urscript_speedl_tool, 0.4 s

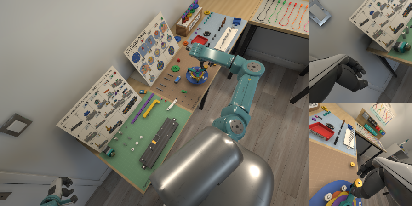R 233 827 701, 0 100 1, 91 0 42, 39, tips 16 19 124, 24 73 125, 6 73 125. L -496 773 2, 0 100 -1, 63 -1 -78, 16, tips 15 -31 125, 24 -63 126, 7 -63 126. Base. Camera 916, -11 87 47, 99 13 0

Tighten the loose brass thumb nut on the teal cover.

speedl(in_tool([-0.002, -0.010, -0.006, 0.01, -0.01, -0.51]), a=5) # right
rq_move(154) # right
set_thumb([0.000, 0.000, 0.000]) # right
set_index([0.000, 0.000, 0.000]) # right
set_middle([0.000, 0.000, 0.000]) # right
speedl(in_tool([0.000, 0.000, 0.000, 0.00, 0.00, 0.00]), a=5) # left
rq_move(212) # left
set_thumb([0.000, 0.000, 0.000]) # left
set_index([0.000, 0.000, 0.000]) # left
set_middle([0.000, 0.000, 0.000]) # left
set_base([0.000, 0.000, 0.000])
